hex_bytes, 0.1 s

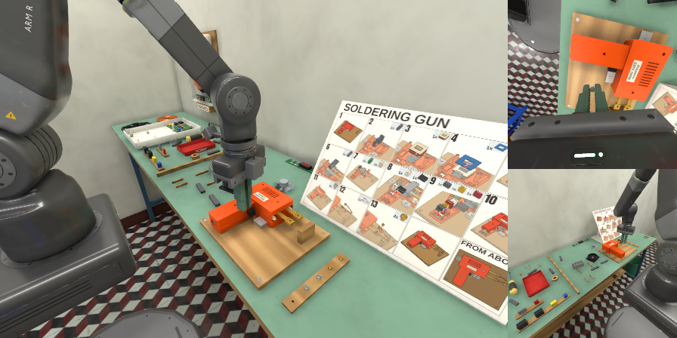R -38 298 411, 0 100 0, 60 0 80, 8. Base. Camera 402, -3 47 88, 100 5 0

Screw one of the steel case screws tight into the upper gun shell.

88E87B82580780D595FF0800800800
